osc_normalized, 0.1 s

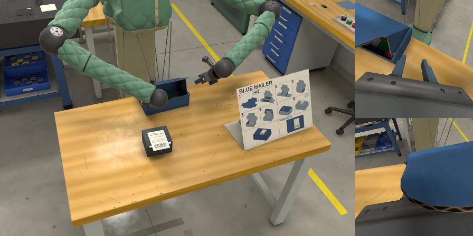R 620 -164 103, -81 -1 -58, -4 100 4, 2. L 633 129 142, -64 -21 -74, -26 96 -5, 41. Base. Camera 1864 -549 1177, -67 30 -68, 38 92 4

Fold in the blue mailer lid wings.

[0.002, -0.002, -0.001, 0.000, 0.000, 0.000, 0.99, -0.069, -0.012, 0.047, 0.003, -0.064, 0.096, 0.18, 0.000, 0.000, 0.000]
